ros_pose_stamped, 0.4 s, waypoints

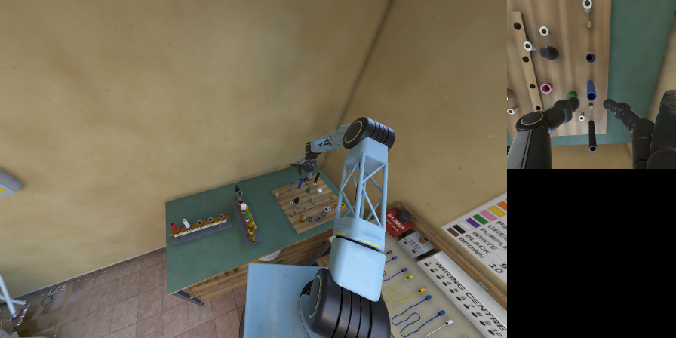R 851 -113 153, 4 2 -100, 93 37 5, 42, tips 0 -34 176, 30 122 159, 0 32 178, -30 124 157. Base. Head 3 47. Camera 20 208 1103, 68 4 -73, 5 -100 0
pose: {position: {x: 0.8514, y: -0.1133, z: 0.1534}, orientation: {x: 0.559, y: 0.829, z: 0.020, w: 0.011}}
gripper: {position: 0.0418}
thumb: {thumb_x: 0.0000, thumb_y: -0.0335, thumb_z: 0.1759}
index: {index_x: 0.0303, index_y: 0.1223, index_z: 0.1591}
middle: {middle_x: 0.0000, middle_y: 0.0316, middle_z: 0.1780}
ring: {ring_x: -0.0303, ring_y: 0.1245, ring_z: 0.1572}
base: {forward: 0.0000, left: 0.0000, turn_left: 0.000}
head: {pan: 0.054, tilt: 0.820}

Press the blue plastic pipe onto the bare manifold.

pose: {position: {x: 0.8532, y: -0.1134, z: 0.1185}, orientation: {x: 0.559, y: 0.829, z: 0.020, w: 0.012}}
gripper: {position: 0.0315}
thumb: {thumb_x: 0.0000, thumb_y: -0.0285, thumb_z: 0.1759}
index: {index_x: 0.0303, index_y: 0.1243, index_z: 0.1571}
middle: {middle_x: 0.0000, middle_y: 0.0266, middle_z: 0.1780}
ring: {ring_x: -0.0303, ring_y: 0.1244, ring_z: 0.1572}
base: {forward: 0.0001, left: 0.0000, turn_left: 0.000}
